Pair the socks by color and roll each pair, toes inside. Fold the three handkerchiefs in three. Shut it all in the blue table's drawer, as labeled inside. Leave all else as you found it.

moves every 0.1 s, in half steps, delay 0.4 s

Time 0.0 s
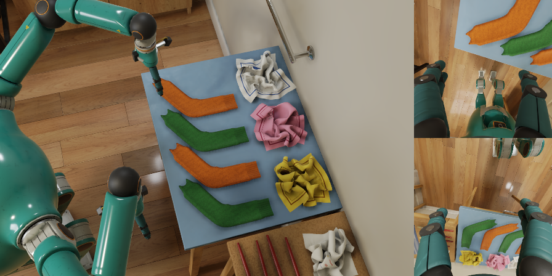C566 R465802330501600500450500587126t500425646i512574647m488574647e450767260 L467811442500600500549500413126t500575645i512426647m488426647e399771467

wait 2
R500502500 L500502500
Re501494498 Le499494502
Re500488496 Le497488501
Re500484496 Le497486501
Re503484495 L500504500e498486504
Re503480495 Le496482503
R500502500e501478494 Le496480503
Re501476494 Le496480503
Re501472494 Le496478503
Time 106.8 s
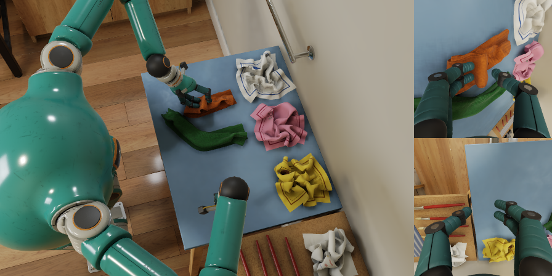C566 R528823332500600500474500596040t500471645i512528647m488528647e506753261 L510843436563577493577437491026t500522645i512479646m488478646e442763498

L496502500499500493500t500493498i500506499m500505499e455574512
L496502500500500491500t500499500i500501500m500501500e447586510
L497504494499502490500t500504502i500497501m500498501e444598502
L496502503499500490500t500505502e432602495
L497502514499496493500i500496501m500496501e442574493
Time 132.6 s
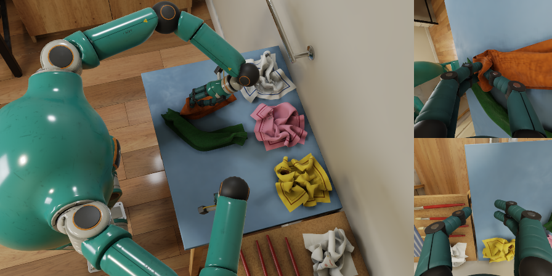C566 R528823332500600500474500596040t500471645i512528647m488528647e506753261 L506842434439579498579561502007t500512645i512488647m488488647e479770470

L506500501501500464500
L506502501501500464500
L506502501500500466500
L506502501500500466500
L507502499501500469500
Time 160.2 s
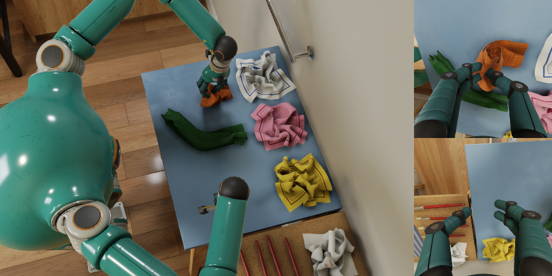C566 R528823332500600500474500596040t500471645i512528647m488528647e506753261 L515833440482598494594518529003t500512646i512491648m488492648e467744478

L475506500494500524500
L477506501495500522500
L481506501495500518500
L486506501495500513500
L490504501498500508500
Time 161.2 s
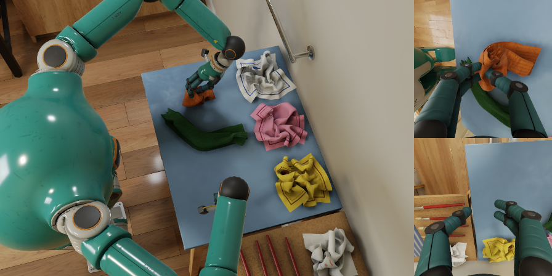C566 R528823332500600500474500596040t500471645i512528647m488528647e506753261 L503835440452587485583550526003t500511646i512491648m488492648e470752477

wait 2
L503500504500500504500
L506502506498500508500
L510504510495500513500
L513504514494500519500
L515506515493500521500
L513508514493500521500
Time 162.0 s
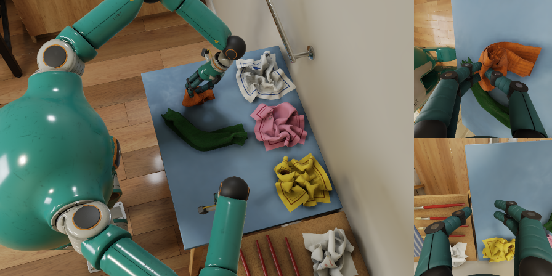C566 R528823332500600500474500596040t500471645i512528647m488528647e506753261 L504835441451586485582552526003t500511646i512491648m488492648e471752477

L511510513495500518500
L509512512498500512500
L507512508498500508500
L503514506499500506500
L503512506498500504500
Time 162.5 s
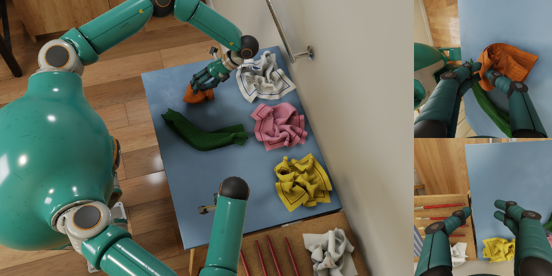C566 R528823332500600500474500596040t500471645i512528647m488528647e506753261 L507836445436574480570567522002t500511646i512491648m488491648e478763470

L503508504498502504500
L502504501
hold
hold
hold
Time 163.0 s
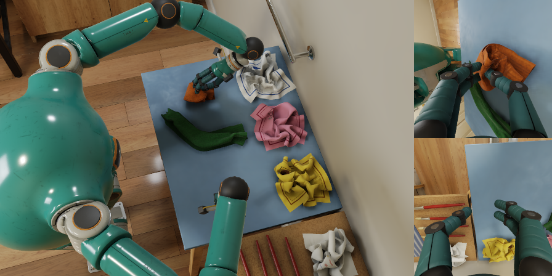C566 R528823332500600500474500596040t500471645i512528647m488528647e506753261 L509839447432570478567572521002t500511646i512491648m488491648e481768466

L504498502
L507498504500504500500
L511498504501510498500
L516500504501512498500
L519500503501512498500
L516502504501514498500
L514504503501512498500
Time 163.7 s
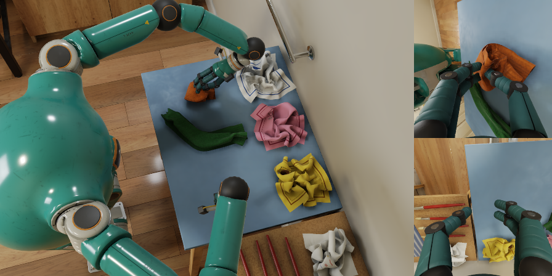C566 R528823332500600500474500596040t500471645i512528647m488528647e506753261 L510839447431570480567572519002t500511646i512491648m488491648e482769464

L512506502501510498500
L509506500499508497500
L506504501499506497500
L504502502
hold
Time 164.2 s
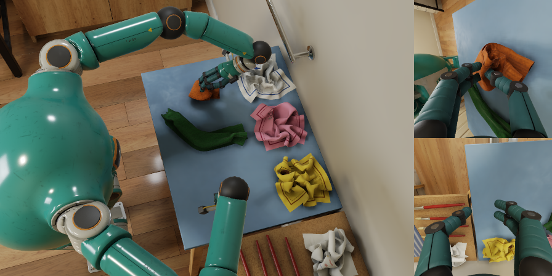C566 R528823332500600500474500596040t500471645i512528647m488528647e506753261 L514839448431571489570570512002t500511646i512491648m488492648e485772458

hold
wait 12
L502500501502500492500
L504498500502500483500t500493496i500505496m500506496
L506494501503500474500t500506499i500493498m500493498e480446537
L506496501504500468500t500516500i500484499m500483499
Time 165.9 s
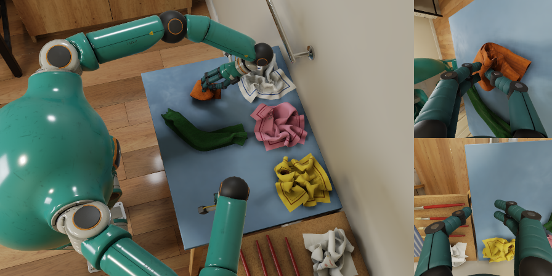C566 R528823332500600500474500596040t500471645i512528647m488528647e506753261 L515840449431572491572569509002t500511646i512491648m488492648e486772457

L506494501506500464500t500517500i500483499m500482499
L506494501507500463500t500513500i500487500m500486500
L506496501505500462500t500505500i500495500m500494500
L504498502504500463500t500501500
L504498502504500463500
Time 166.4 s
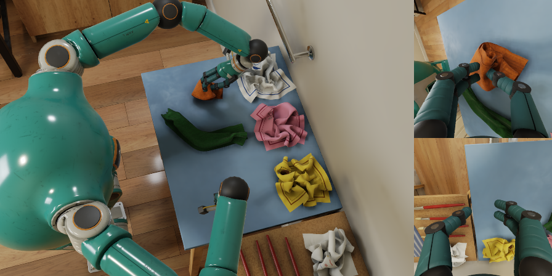C566 R528823332500600500474500596040t500471645i512528647m488528647e506753261 L517840449448585493584553511022t500521645i512481647m488482647e479759467

L506498501504500463500
L506500501505500466500
L504502500504500468500
L503502499505500471500
L502502501505500471500
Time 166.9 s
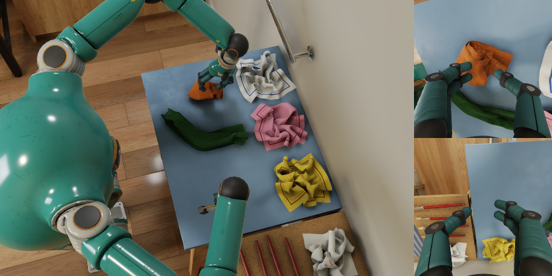C566 R528823332500600500474500596040t500471645i512528647m488528647e506753261 L519839449480598497597520513038t500529645i512473646m488473647e468749478

L499504502503500474500e477486513
L498504499504500477500
L496504498502500483500
L498506499501500489500
hold
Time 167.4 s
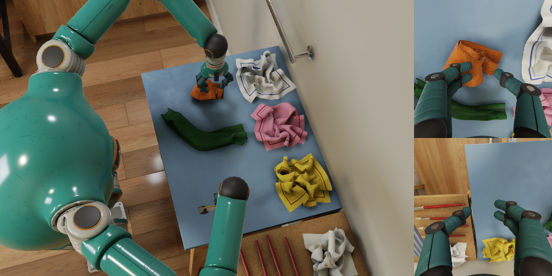C566 R528823332500600500474500596040t500471645i512528647m488528647e506753261 L520840449509600501599491513038t500529645i512473646m488473647e460744483

hold
L499500502
hold
hold
hold
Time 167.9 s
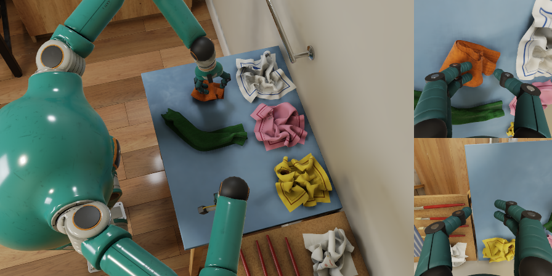C566 R528823332500600500474500596040t500471645i512528647m488528647e506753261 L520841449520598503597480513038t500529645i512473646m488473647e458743485

L500494500499500497500t500508500i500491500m500491499
L500486500t500511500i500487500m500486499
L498476499502500496500t500509500i500487500m500486499
L494470499502500496500i500495500m500495500
L489470499500502491500
L487474499501504487500i500501500m500502501
L481478501501506482500i500501500
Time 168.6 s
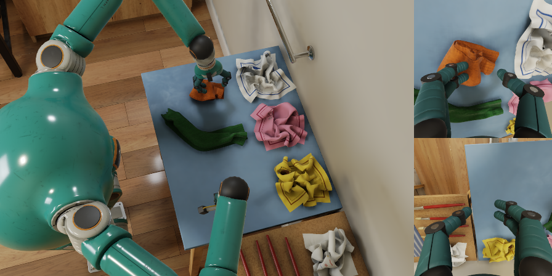C566 R528823332500600500474500596040t500471645i512528647m488528647e506753261 L520839449522598503597478513055t500536645i512464647m488463646e457743485

L478480499503508479500i500501500e454492522
L470482497504510477500e452496521
L465484497501510478500
L465488497500508479500
L467494498502506483500
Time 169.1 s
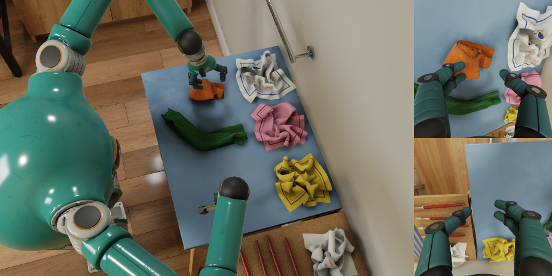C566 R528823332500600500474500596040t500471645i512528647m488528647e506753261 L516831449535593503593464508060t500539645i512461647m488461647e446739490

L474496497502504488500
L483498498500504491500
L492500498
hold
L500500500
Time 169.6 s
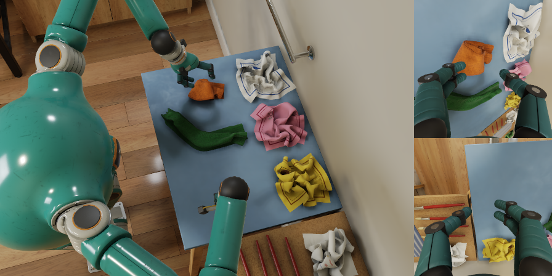C566 R528823332500600500474500596040t500471645i512528647m488528647e506753261 L507828448551586501586449502060t500539645i512461647m488462647e434742496

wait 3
L498504504500502500500t500501500
L496510507499506497500
L494520511500512496500
L492526514500514496500
L492530514500516496500e474524513
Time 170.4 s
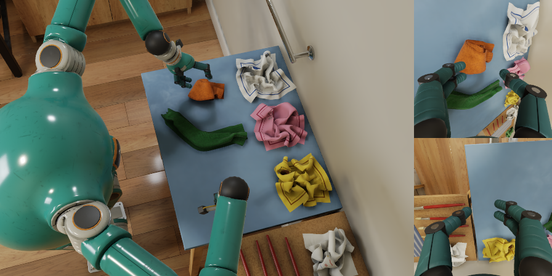C566 R528823332500600500474500596040t500471645i512528647m488528647e506753261 L506828448553585500585447500060t500539645i512461647m488462647e432743497

L493530512498518495500e476528510
L498532508498514495500e486526508
L500532504500510496500
L502528501501506498500
L503522499
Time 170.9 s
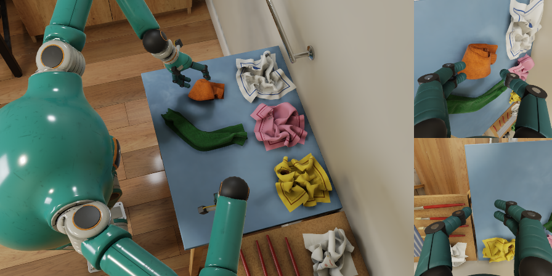C566 R528823332500600500474500596040t500471645i512528647m488528647e506753261 L505834451556583493582444490061t500540645i512461647m488462647e426748500

L504518497
L504512497
L503506499
hold
hold
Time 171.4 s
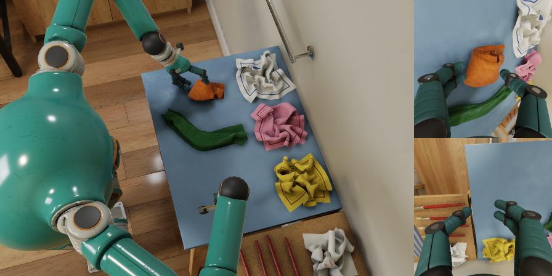C566 R528823332500600500474500596040t500471645i512528647m488528647e506753261 L505841451557581490580442485061t500540645i512461647m488462647e428752501

hold
hold
hold
L500498500
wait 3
L502502501499500497500t500495500i500505500m500505500
L504502500
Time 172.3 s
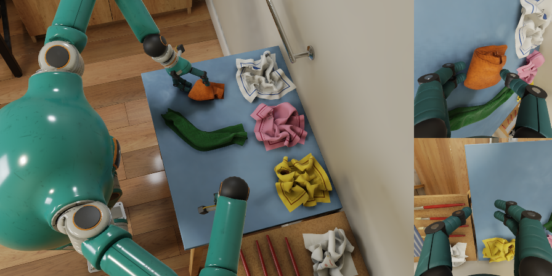C566 R528823332500600500474500596040t500471645i512528647m488528647e506753261 L506842451557581490580442485061t500540645i512461647m488462647e428753500

L505502498498500495500t500495500i500505500m500505500
L505502498t500495500i500505500m500505500
L504504500500500496500t500495500i500505500m500505500
L507504499498500495500t500495500i500505500m500505500
L505504498498500495500t500495500i500505500m500506500
L505504498499500493500t500495500i500505500m500506500
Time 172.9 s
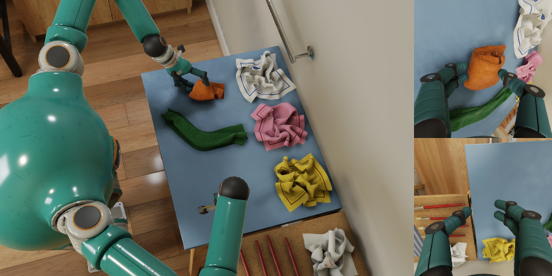C566 R528823332500600500474500596040t500471645i512528647m488528647e506753261 L507843451560579489578439486051t500535645i512466647m488466647e428754501

Lt500495500i500505500m500506500
L503502499499500497500t500495500i500505500m500506500e496512503
L504500500t500495500i500505500m500506500
L504502500499500497500t500495500i500505500m500506500
Lt500495500i500505500m500506500
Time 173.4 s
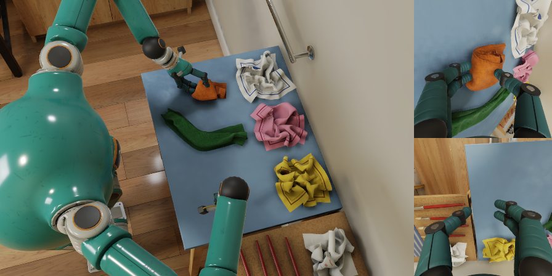C566 R528823332500600500474500596040t500471645i512528647m488528647e506753261 L508844451563576488575436486037t500528645i512473647m488474647e429756501

L503502499t500495500i500505500m500506500
L503500499t500495500i500505500m500506500
L503498499501500503500t500495500i500505500m500506500
L503498499502500505500t500495500i500505500m500506500
L503498499501500507500t500495500i500505500m500506500
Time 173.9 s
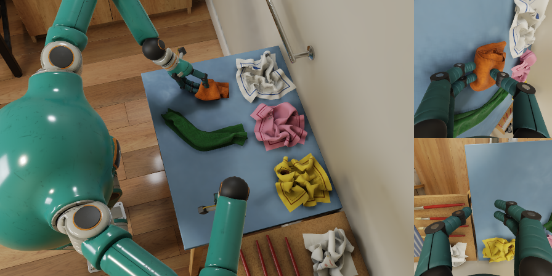C566 R528823332500600500474500596040t500471645i512528647m488528647e506753261 L509844451565575488574434486020t500519645i512481647m488483647e429758501

Lt500495500i500505500m500507499
Lt500495500i500506500m500507499
L500500500t500494500i500506500m500507499
Lt500495499i500507499m500507499
Lt500498499i500508499m500508499
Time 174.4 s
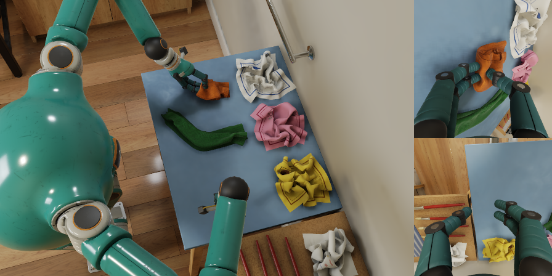C566 R528823332500600500474500596040t500471645i512528647m488528647e506753261 L510844450562577488576437486006t500513646i512488647m488490648e430756501

Li500508499m500504498
Li500508499
Lt500491497i500505497m500507497
Lt500487495i500506496m500510496
Lt500485494i500508495m500512495
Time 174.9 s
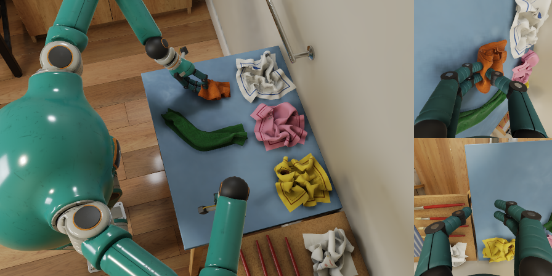C566 R528823332500600500474500596040t500471645i512528647m488528647e506753261 L510844450562577488576437486003t500513647i512492648m488494649e430756501

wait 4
L499496502502500505500
L497490501503500511500
L495482502503500515500
L492478502505500521500
L489478503504500525500
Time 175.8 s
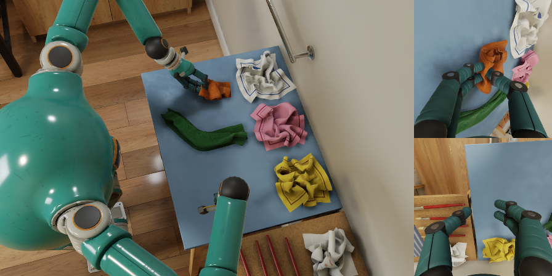C566 R528823332500600500474500596040t500471645i512528647m488528647e506753261 L510844450562578488577437486001t500512647i512494647m488495648e430756501

L488478500503500527500
L487480502505498528500
L486482501504498530500e524474486
L481484501503496531500e524474486
L480486503504496530500e524480486
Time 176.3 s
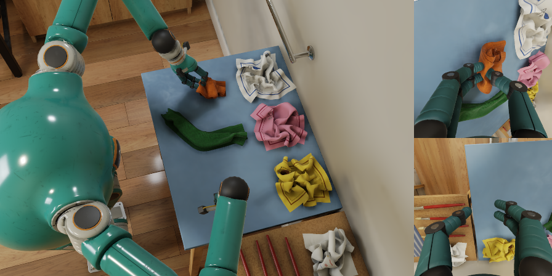C566 R528823332500600500474500596040t500471645i512528647m488528647e506753261 L507838451545589492588455484001t500512647i512494647m488495648e432749499

L480488503506496531500e526484487
L480488503505496532500e532486483
L486490501503496531500e535488483
L488494500503496531500e538490480
L490498501505496532500
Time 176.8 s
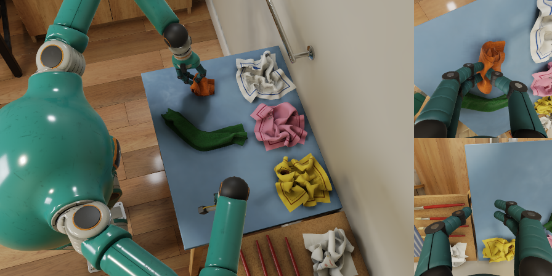C566 R528823332500600500474500596040t500471645i512528647m488528647e506753261 L501834452518598497597481485001t500512647i512494648m488494648e438743495

L495500502505498532500
L498500499503498531500
L497502501503496531500
L497502501503496531500
L500502500503498531500
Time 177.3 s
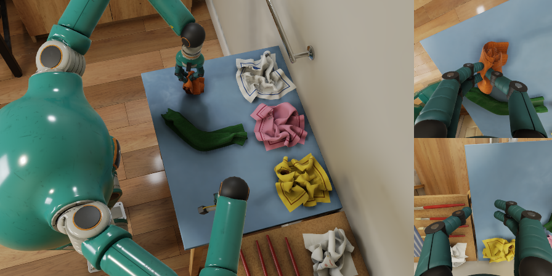C566 R528823332500600500474500596040t500471645i512528647m488528647e506753261 L498833453492600501599509488000t500511647i512493648m488494648e447741491

L503504499503498531500
L507506499503498531500
L511508497503498531500
L514508496503498529500
L514510496502498526500
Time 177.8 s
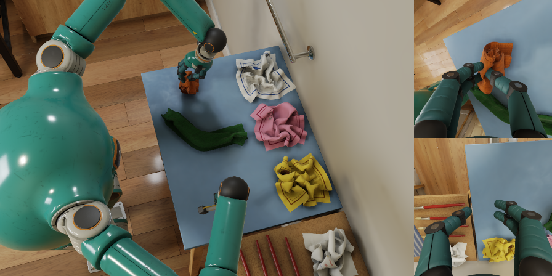C566 R528823332500600500474500596040t500471645i512528647m488528647e506753261 L497833453463593504592538491000t500511646i512493648m488494648e460743483

L513510498501500523500
L510508499502500517500
L508504498502500513500
hold
hold
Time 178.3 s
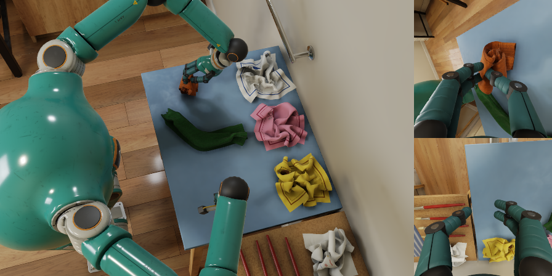C566 R528823332500600500474500596040t500471645i512528647m488528647e506753261 L500835452438578505578563493000t500511646i512493648m488494648e475753472

hold
hold
hold
hold
hold
hold
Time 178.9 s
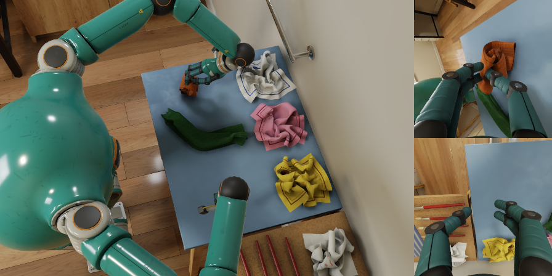C566 R528823332500600500474500596040t500471645i512528647m488528647e506753261 L501835452433574506574567494000t500511646i512493648m488494648e478756469

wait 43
L504502500499498502500
L508504502500498504500
L512508502501496510500
L515510501500496512500
L515514501501496510500
L513514501501498507500
L512512500500500504500
L512510500501500503500
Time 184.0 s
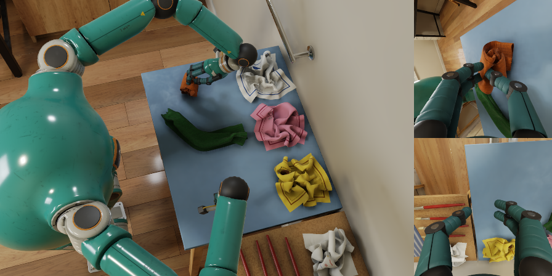C566 R528823332500600500474500596040t500471645i512528647m488528647e506753261 L502836452431572504572569495000t500511646i512493648m488494648e480759467

L506510501
L504508502
L502504501500500500500
hold
hold
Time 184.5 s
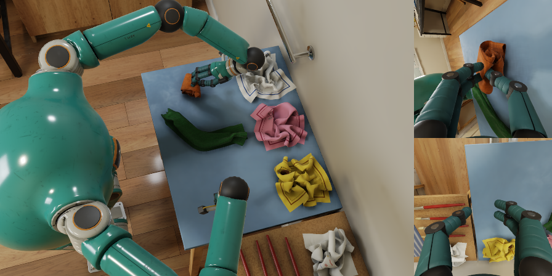C566 R528823332500600500474500596040t500471645i512528647m488528647e506753261 L506839452426567503567574497000t500510646i512493648m488494648e484766461

L503498499499500490500t500491496i500506497m500509496
L504496500499500481500t500502498i500496498m500497498
L506496501499500472500t500513499i500484499m500484498e477450529
L504498500498500470500t500517500i500481500m500481499
L506496501499500468500t500516500i500483500m500481499
